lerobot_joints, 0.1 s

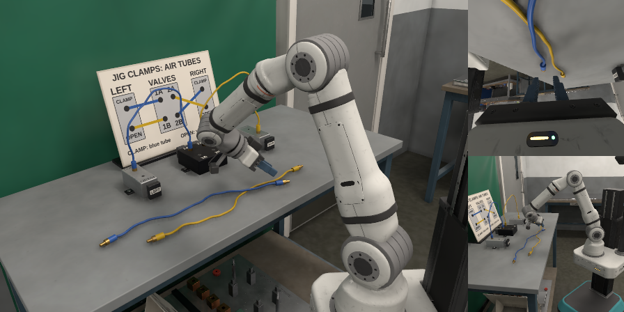R joints 44 19 112 -42 80 -43, 240 -379 57, -71 -24 -67, 32 -95 1, 28. Torso joints 344. Base. Camera 348 659 598, -1 -90 -43, -100 2 -3
{"j1.pos": 43.9, "j2.pos": 18.8, "j3.pos": 112.2, "j4.pos": -42.3, "j5.pos": 79.7, "j6.pos": -42.5, "grip.pos": 26, "t1.pos": 343.7, "forward.pos": 0.0, "left.pos": 0.0, "turn_left.pos": 0.0}

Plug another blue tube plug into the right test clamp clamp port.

{"j1.pos": 44.9, "j2.pos": 19.2, "j3.pos": 113.3, "j4.pos": -42.4, "j5.pos": 78.6, "j6.pos": -41.5, "grip.pos": 26, "t1.pos": 343.6, "forward.pos": -0.1, "left.pos": 0.0, "turn_left.pos": 0.0}
